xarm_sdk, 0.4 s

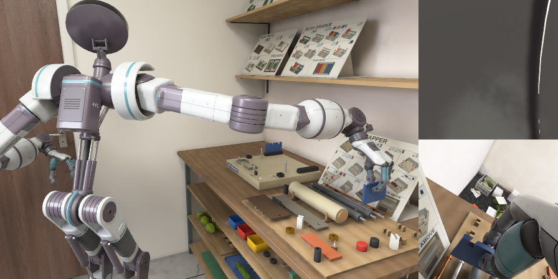R 96 -1101 963, 1 -2 -100, -80 -60 0, 2, tips 21 45 153, 30 67 155, 6 69 154. L 154 340 844, -37 -28 -89, -25 95 -19, 93, tips 21 -1 153, 30 -115 154, 6 -115 154. Base. Camera -1045 -809 1397, 93 27 -24, 28 -96 -2
right.set_servo_cartesian([96.3, -1100.6, 962.7, 179.8, -1.6, -53.4])
right.set_gripper_position(17)
right.move_thumb(21.4, 45.3, 152.9)
right.move_index(30.2, 67.4, 155.0)
right.move_middle(5.9, 68.8, 154.4)
left.set_servo_cartesian([154.2, 340.2, 844.3, -167.7, -24.6, -170.3])
left.set_gripper_position(664)
left.move_thumb(21.5, -1.3, 153.1)
left.move_index(29.8, -114.8, 154.5)
left.move_middle(6.0, -114.5, 154.4)
base.move(0.0, 0.0, 0.0)

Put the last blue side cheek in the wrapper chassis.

right.set_servo_cartesian([193.2, -1043.2, 971.6, 180.3, -2.2, -53.7])
right.set_gripper_position(0)
right.move_thumb(23.5, 67.6, 144.9)
right.move_index(29.1, 50.8, 148.1)
right.move_middle(6.3, 61.6, 151.1)
left.set_servo_cartesian([154.2, 340.3, 844.5, -167.7, -24.6, -170.3])
left.move_thumb(21.7, -1.6, 152.7)
left.move_index(29.8, -114.6, 154.1)
left.move_middle(5.9, -114.8, 154.4)
base.move(0.1, 0.1, 0.0)
